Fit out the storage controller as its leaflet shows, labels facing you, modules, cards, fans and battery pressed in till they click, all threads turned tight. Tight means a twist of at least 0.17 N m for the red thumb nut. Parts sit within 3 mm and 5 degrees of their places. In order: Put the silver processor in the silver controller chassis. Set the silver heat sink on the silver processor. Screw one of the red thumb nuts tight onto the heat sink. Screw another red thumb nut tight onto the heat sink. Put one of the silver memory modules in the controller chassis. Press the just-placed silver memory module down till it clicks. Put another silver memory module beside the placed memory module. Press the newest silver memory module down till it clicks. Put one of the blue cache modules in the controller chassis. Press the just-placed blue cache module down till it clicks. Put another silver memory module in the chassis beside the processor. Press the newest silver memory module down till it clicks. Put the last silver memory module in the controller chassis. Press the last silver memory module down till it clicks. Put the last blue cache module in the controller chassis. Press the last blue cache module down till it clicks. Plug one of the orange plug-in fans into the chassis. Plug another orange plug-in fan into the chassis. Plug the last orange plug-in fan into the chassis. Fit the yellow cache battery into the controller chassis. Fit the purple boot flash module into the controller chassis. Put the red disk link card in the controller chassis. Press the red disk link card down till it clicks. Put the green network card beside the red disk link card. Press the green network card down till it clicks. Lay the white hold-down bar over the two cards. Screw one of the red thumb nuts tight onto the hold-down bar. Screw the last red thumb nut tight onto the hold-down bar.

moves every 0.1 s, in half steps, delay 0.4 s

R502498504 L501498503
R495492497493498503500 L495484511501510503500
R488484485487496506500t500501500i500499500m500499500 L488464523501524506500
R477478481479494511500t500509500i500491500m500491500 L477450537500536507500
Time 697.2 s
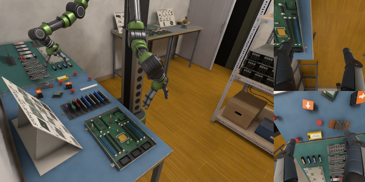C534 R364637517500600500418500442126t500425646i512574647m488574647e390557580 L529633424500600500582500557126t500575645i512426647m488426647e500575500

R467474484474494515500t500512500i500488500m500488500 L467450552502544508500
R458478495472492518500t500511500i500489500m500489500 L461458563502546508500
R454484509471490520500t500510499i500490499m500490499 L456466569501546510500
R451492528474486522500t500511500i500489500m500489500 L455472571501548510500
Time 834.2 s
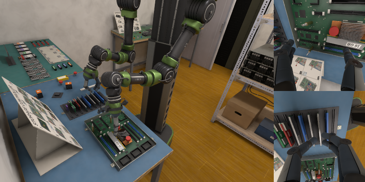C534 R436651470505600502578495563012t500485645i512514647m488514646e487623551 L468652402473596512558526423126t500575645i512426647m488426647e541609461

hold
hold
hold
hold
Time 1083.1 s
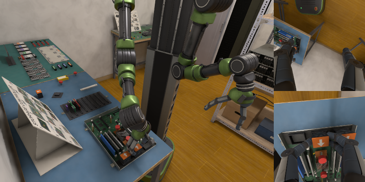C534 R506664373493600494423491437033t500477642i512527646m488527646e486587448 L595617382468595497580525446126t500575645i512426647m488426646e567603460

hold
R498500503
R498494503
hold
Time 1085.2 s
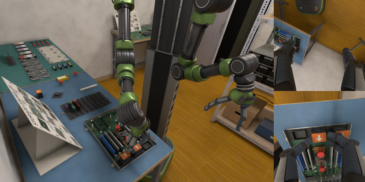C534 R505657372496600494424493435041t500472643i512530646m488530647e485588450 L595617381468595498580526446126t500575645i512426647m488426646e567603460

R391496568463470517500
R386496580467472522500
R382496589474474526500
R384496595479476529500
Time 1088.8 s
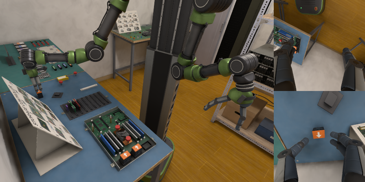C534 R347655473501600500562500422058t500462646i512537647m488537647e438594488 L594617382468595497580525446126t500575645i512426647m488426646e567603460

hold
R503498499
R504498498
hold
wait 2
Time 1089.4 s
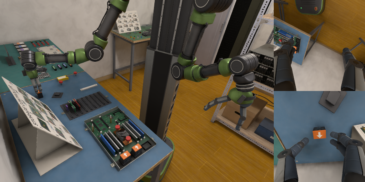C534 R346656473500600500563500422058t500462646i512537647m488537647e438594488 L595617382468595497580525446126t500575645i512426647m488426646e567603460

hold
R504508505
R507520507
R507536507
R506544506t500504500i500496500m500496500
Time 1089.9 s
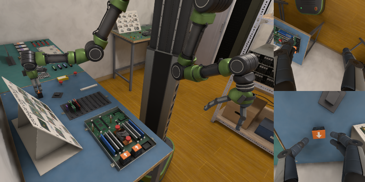C534 R346656473500600500563500422058t500462646i512537647m488537647e438594488 L595617382468595497580525446126t500575645i512426647m488426646e567603460

R503538502t500505500i500495500m500495500
R502522501499500502500t500505500m500495500
R502510501t500505500i500495500m500494500
R502506501t500505500i500495500m500494500
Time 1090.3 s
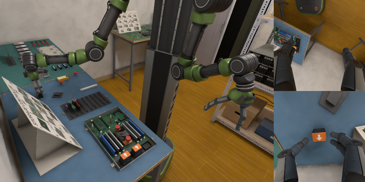C534 R347660474500600500563500422058t500462646i512537647m488537647e439594488 L595617382468595497580525446126t500575645i512426647m488426646e567603460

R503504502t500505500i500495500m500494500
Rt500505500i500495500m500494500
R502500501t500505500i500495500m500494500
R502500501t500501500i500495500m500499500
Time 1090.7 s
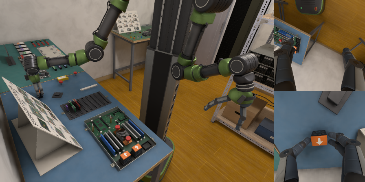C534 R347664474500600500563500422046t500468646i512531647m488531647e439594488 L595617382468595497580525446126t500575645i512426647m488426646e567603460

Rt500507498i500496499m500494498
Rt500521492i500485495m500484494
Rt500533485i500476491m500474490
Rt500536482i500472489m500471488
R503486499500502500500
R504462500500504500500m500470488
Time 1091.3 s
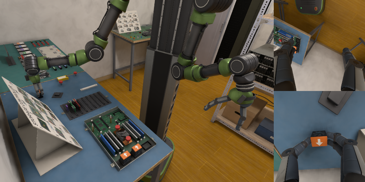C534 R347665474500600500563500422037t500472646i512526647m488526647e439594488 L595617382468595497580525446126t500575645i512426647m488426646e567603460

R516434493500510500500t500533484
R535412482500518500500
R562408466499524502500
R587422448497530505500
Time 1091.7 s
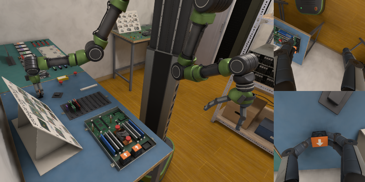C534 R347665474500600500563500422034t500475644i512526646m488525646e439594488 L595617382468595497580525446126t500575645i512426647m488426646e567603460

R605444434494532510500
R613466422490534515500
R619482416488534519500
R620492415484534518500
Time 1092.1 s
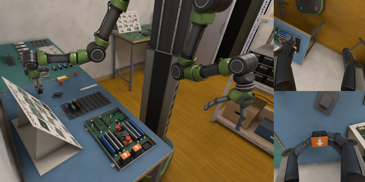C534 R351653471499600500556500417034t500475644i512526646m488525646e442596488 L594617382468595497580525446126t500575645i512426647m488426646e567603460

R622498416482534517500
R622500419479532515500
R623500421474532515500
R623500421470530514500
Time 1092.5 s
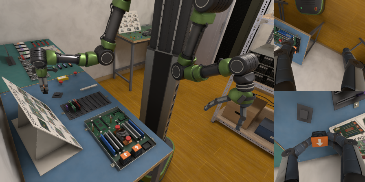C534 R368646460491600496540500408034t500475644i512526646m488525646e454600488 L595617382468595497580525446126t500575645i512426647m488426646e567603460

R623500421465528511500
R622502423461526509500
R622502426459524505500
R625502430457522501500
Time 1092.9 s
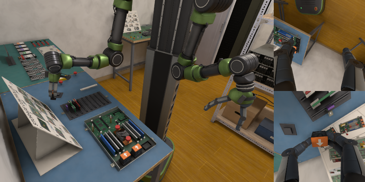C534 R387646446480597488523493403034t500475644i512526646m488525646e467603492 L595617382468595497580525446126t500575645i512426647m488426646e567603460

R629500435458522495500
R631500438461520487500
R632500441463520479500
R634502445468518473500
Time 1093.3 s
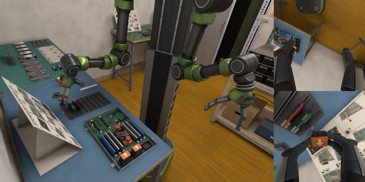C534 R407646433471592473509475404033t500475644i512526646m488525646e476605499 L595617382468595497580525446126t500575645i512426647m488426646e567603460

R633502447471518467500
R635500448476518463500
R635500448481518462500
R635500448485518460500
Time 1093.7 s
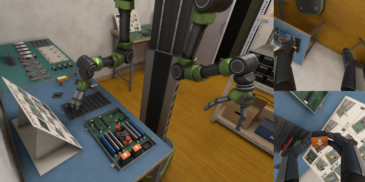C534 R427645423471585457497454411033t500475644i512526646m488525646e481605507 L595617382468595497580525446126t500575645i512426647m488426646e567604460

R635500448491518459500i500471488
R636500446496518457500
R635498443503520457500
R633498442511522460500
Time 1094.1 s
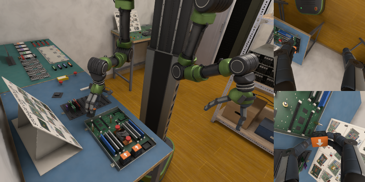C534 R449646414481583448479445419033t500475644i512526646m488525646e482605510 L595617382468595497580525446126t500575645i512426647m488426646e567604460

R633498439518522464500
R634498438523524467500
R630498436527524472500
R628498436533526478500
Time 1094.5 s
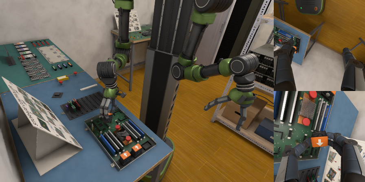C534 R471646406493585447459449424033t500475644i512526646m488525646e480605506 L595617382468595497580525446126t500575645i512426647m488426646e567604460

R620500436537526483500
R612502438540526490500
R598514446543524496500
R584530453544522502500
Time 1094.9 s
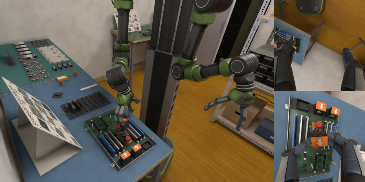C534 R492646396502591458441467426033t500475644i512526646m488525646e479604492 L595617381468595497580525446126t500575645i512426647m488426646e567603460

R562546468539518506500
R539560480530514505500
R519554493519510503500
R506536499511506502500
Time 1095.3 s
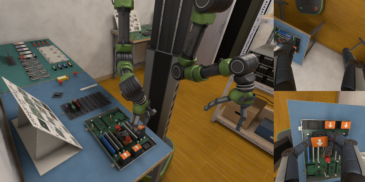C534 R510647387503597478429487431033t500475644i512526646m488525646e484600472 L595617381468595498580525446126t500575645i512426647m488426646e567603460

R502516501
hold
hold
hold
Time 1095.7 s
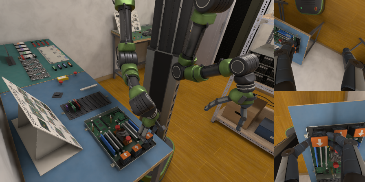C534 R518656383499600497423497436033t500475644i512526646m488525646e488593458 L595617381468595498580526446126t500575645i512426647m488426646e567603460

R497502501
R496508502497498501500
R496514502
R496518502
R499522502t500533485
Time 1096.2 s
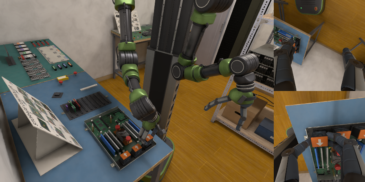C534 R519658383498600499423498437033t500475644i512526646m488525646e489592456 L595617381468595498580525446126t500575645i512426647m488426646e567603460

R499524502
R501528503498500503500
R501530503493500507500
R501534503493500507500
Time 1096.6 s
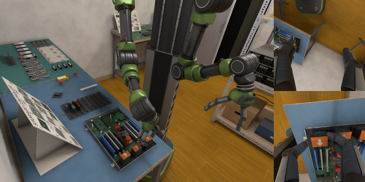C534 R518660383498600498423497436033t500475644i512526646m488525646e489592456 L595617381468595498580525446126t500575645i512426647m488426646e567603460

R499540502494500506500t500534483i500472489
R499542502
R497538501500500500500
R496520500505500496500
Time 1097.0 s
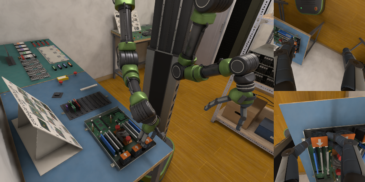C534 R518663383496600497423495436033t500475644i512525646m488525646e489592456 L595617382468595497580525446126t500575645i512426647m488426646e567603460

R494504498508502491500t500531486
R494502498
hold
hold
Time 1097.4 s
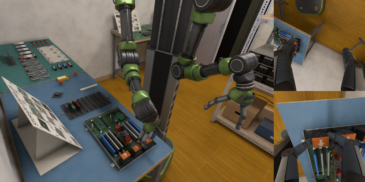C534 R519664383493599493424490436033t500478642i512528646m488527646e490592457 L595617383468595497580525446126t500575645i512426647m488426646e567603460

hold
hold
hold
R498498499
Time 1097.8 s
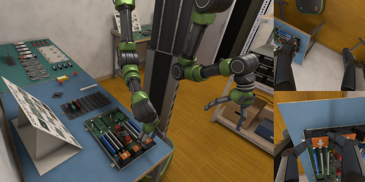C534 R519664383495600496423493436033t500476643i512527646m488526646e489593457 L595617382468595497580526446126t500575645i512426647m488426646e567604460

R499494502
R499492502
hold
hold
hold
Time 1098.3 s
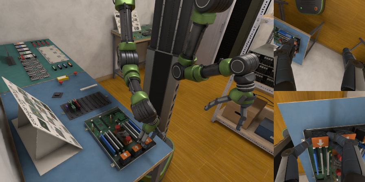C534 R519664383495600496423493436033t500476643i512527646m488526646e489592457 L595617382468595497580525446126t500575645i512426647m488426646e567604460

hold
R499496502t500518494i500485496m500484496
R499498502t500499500i500499500m500499500
Rt500498500i500502500m500501500
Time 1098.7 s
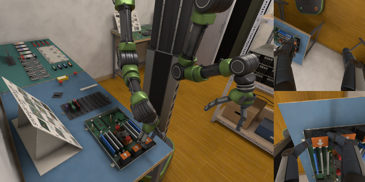C534 R518664383496600496423494436033t500476643i512526646m488526647e489593457 L595617381468595498580526446126t500575645i512426647m488426646e567604460

R499492502t500497500i500503500m500503500
R499470502t500497499i500504499m500504499
R494446506501504498500t500501499i500500499m500500499
R468430525501518498500t500493500i500507499m500508499
R437430548501538498500t500483502i500515500m500515500
R403448571499554497500t500474502i500523500m500523500
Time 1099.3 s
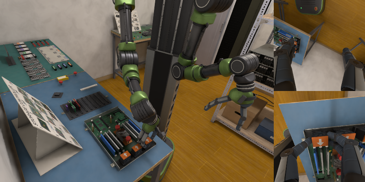C534 R519663383496600496423495436039t500473644i512529647m488529647e489592457 L595617382468595497580525446126t500575645i512426647m488426646e567603460

R378470589499564497500t500478501i500519500m500519500
R364488599499570497500i500512500
R360496603499572497500
R361498604499572497500t500498500
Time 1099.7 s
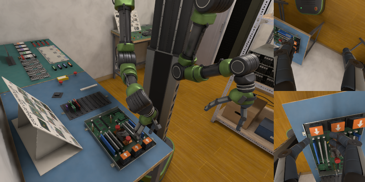C534 R513653386497600497416496446058t500463645i512538647m488538647e487595462 L595617381468595498580526446126t500575645i512426647m488426646e567603460

R363498605499570497500
R365498606500570500500m500501500
R365500606500570500500
R365500609500570500500
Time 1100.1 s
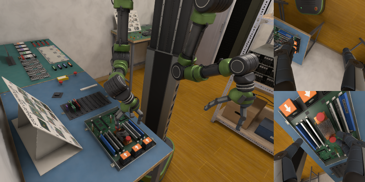C534 R491650401498600497402497482091t500446645i512553647m488553647e479603482 L595617382468595497580526446126t500575645i512426647m488426646e567603460

R367500610500570500500
R368500613500570500500
R371500615500572500500
R373500616500572500500
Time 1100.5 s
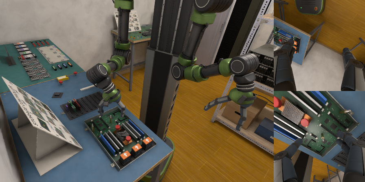C534 R469650417499600497402499520092t500445645i512553647m488554647e479605501 L595617382468595497580526446126t500575645i512426647m488426646e567603460

R374500617500570500500
R375500620502570501500
R378500622502570501500
R379500625503570499500
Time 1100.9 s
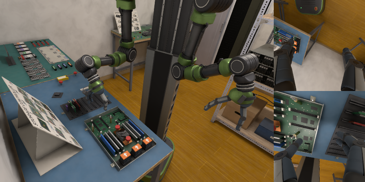C534 R447650434499600497418501557092t500445645i512553647m488554647e486604512 L595617382468595497580525446126t500575645i512426647m488426646e567604460

R382500627503570499500
R383500630503570499500
R384500632502572501500
R387500634502572501500
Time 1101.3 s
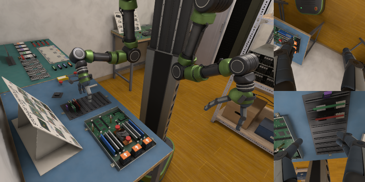C534 R427650453499600497446502584092t500445645i512553647m488554647e493604511 L595617382468595497580525446126t500575645i512426647m488426646e567604460

R389500636503572499500
R392500638503570499500
R394500639503570499500
R394500641503570499500
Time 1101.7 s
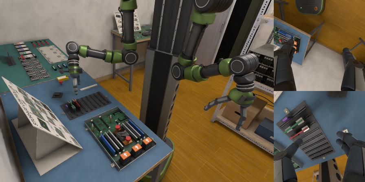C534 R408650473500600498482502598092t500445645i512553647m488554647e491604505 L595617382468595497580525446126t500575645i512426647m488426646e567604460

R394500641503570499500
R396500643503570499500
R399500642503570499500
R405510636502568501500
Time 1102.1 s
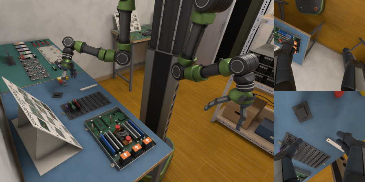C534 R391650494500600498522502598092t500445645i512553647m488554647e481605503 L595617382468595497580525446126t500575645i512426647m488426646e567604460

R413524623502564501500
R438544591502550501500
R460556555503534499500
R483546527503518499500
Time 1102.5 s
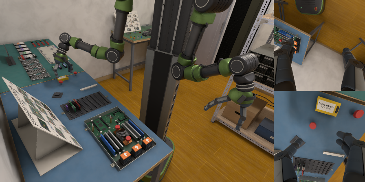C534 R374650516501600499557501582092t500445645i512553647m488554647e467604506 L595617382468595497580525446126t500575645i512426647m488426646e567604460

R492526509
hold
R502502501502502501500
R502500501
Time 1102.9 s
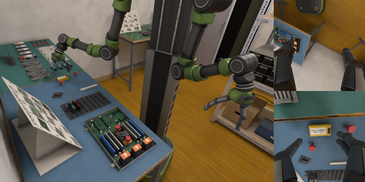C534 R364657530501600499577500564092t500445645i512553647m488554647e458602511 L595617382468595497580525446126t500575645i512426647m488426646e567604460

hold
hold
R503510499501500503500
R504522500
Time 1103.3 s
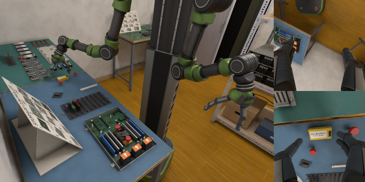C534 R363659531501600499578500562092t500445645i512553647m488554647e457602511 L595617382468595497580525446126t500575645i512426647m488426646e567603460

R506538502
R503546502t500505500i500496500m500496500
R503540502t500506500i500495500m500495500
R502524501t500506500
R502512501t500506500i500495500m500495500
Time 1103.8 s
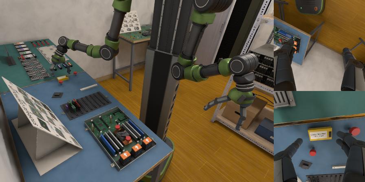C534 R363661531500600500579500562092t500445645i512553647m488554647e458602511 L595617382468595497580525446126t500575645i512426647m488426646e567604460

Rt500506500i500495500m500495500
R500504500t500506500i500495500m500495500
Rt500506500i500495500m500495500
R500502500t500501500i500500499m500499500
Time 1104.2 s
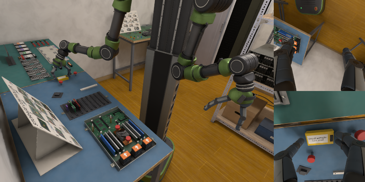C534 R364667531500600500579500562083t500450645i512550647m488550647e458602511 L595617382468595497580525446126t500575645i512426647m488426646e567604460

Rt500512499i500491500m500491500
Rt500525496i500481498m500481498
Rt500535491i500472496m500473496
Rm500473496
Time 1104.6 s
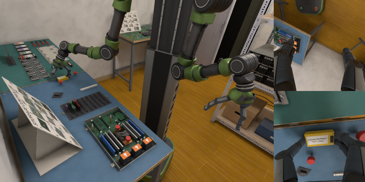C534 R363668531500600500579500562074t500455645i512546647m488546647e457602511 L595617382468595497580525446126t500575645i512426647m488426646e567603460

Rt500535491i500471495m500471495
R504486500500498500500t500534491
R506462499500494500500
R510432485500488500500
R519410462500478500500
R534408431500472500500
R548422405500466500500
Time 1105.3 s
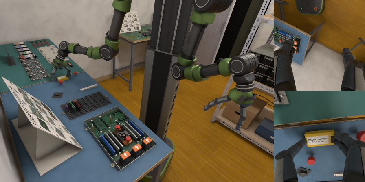C534 R363668531500600500578500562070t500458645i512545646m488545646e457602511 L595617382468595497580525446126t500575645i512426647m488426646e567604460

R559446384500464500500
R564468372500464500500
R569484368500464500500
R570494369498464499500
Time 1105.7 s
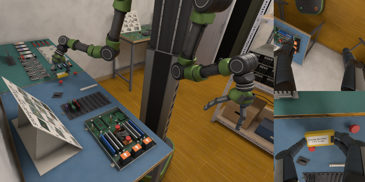C534 R366656526499600500572500569070t500458645i512545646m488545646e460603509 L594617382468595497580525446126t500575645i512426647m488426646e567604460

R573498369498464499500
R575498370498464499500
R578498372498464499500
R582498374498464499500
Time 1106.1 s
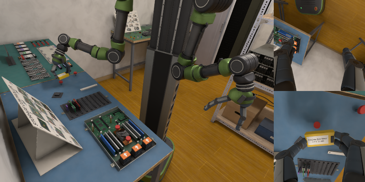C534 R375649506499600501557500582070t500458645i512545646m488545646e470604504 L595617382468595497580525446126t500575645i512426647m488426646e567604460

R585500376498464499500
R588500378498464499500
R591500382498466499500
R594500384497466501500
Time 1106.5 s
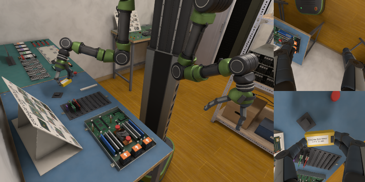C534 R387649485499600501539499592070t500458645i512545646m488545646e480605503 L595617382468595497580525446126t500575645i512426647m488426646e567603460

R598500389498464499500
R603500392498464499500
R607500395498464499500
R612500398498464499500
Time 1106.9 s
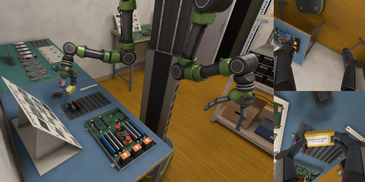C534 R402649466500600501520499598070t500458645i512545646m488545646e488604505 L595617382468595497580525446126t500575645i512426647m488426646e567603460

R614500402498464499500
R618500406498464499500
R620500410498464499500
R623500414498464499500
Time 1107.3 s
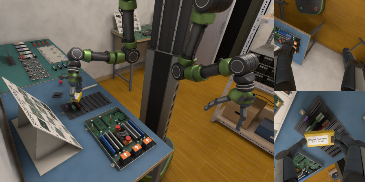C534 R418650448500600501500499600070t500458645i512545646m488545646e491604510 L595617382468595497580525446126t500575645i512426647m488426646e567603460

R624500415498464499500
R627500419498464499500
R629500423498464499500
R631500427498464499500
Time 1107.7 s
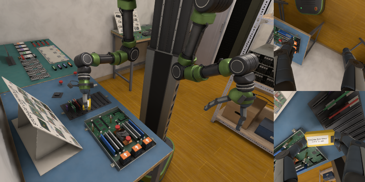C534 R437650433499600501480499598070t500458645i512545646m488545646e489604514 L595617382468595497580525446126t500575645i512426647m488426646e567603460

R633500428498466499500
R635500432499466497500
R635498432499464497500
R636500434499464497500
